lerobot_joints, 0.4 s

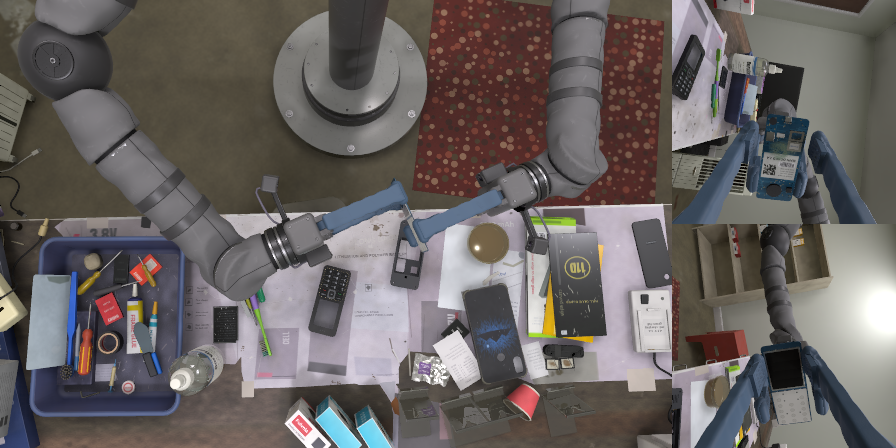R joints 62 56 -89 73 -26 87 -53, 536 -216 199, 0 100 0, 0 0 100, 42. L joints 43 -1 -39 57 133 -68 22, 598 -197 198, 0 -100 1, 0 1 100, 60. Camera 610 -348 901, -10 6 -99, 41 91 1
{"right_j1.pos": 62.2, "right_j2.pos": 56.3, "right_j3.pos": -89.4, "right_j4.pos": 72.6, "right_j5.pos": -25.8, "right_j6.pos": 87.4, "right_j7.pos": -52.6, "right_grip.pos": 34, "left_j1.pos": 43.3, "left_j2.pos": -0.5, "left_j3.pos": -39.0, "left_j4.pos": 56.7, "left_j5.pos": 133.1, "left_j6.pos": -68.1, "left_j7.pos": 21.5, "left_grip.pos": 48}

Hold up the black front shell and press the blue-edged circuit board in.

{"right_j1.pos": 62.2, "right_j2.pos": 56.3, "right_j3.pos": -89.4, "right_j4.pos": 72.6, "right_j5.pos": -25.8, "right_j6.pos": 87.4, "right_j7.pos": -52.6, "right_grip.pos": 23, "left_j1.pos": 43.2, "left_j2.pos": -0.5, "left_j3.pos": -39.0, "left_j4.pos": 56.9, "left_j5.pos": 133.0, "left_j6.pos": -68.1, "left_j7.pos": 21.6, "left_grip.pos": 22}
